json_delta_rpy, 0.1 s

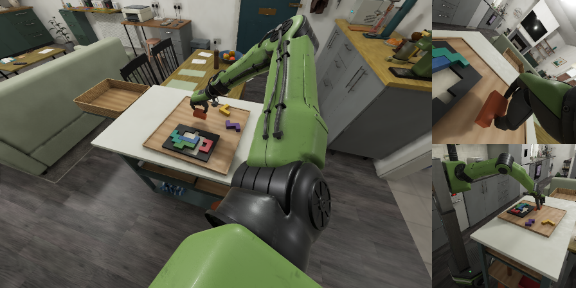R 532 -500 86, 17 -15 -97, 94 32 12, 27, tips 15 18 124, 15 74 125, 6 45 63, -10 43 56. Base. Head -53 52. Camera 95 -61 572, 37 -50 -78, -80 -60 0

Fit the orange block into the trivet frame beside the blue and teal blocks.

{"arm": {"position": {"x": -1.9, "y": 24.0, "z": 1.5}, "rotation": {"roll": 0.3, "pitch": -1.2, "yaw": -0.5}, "grip": 0.12}}
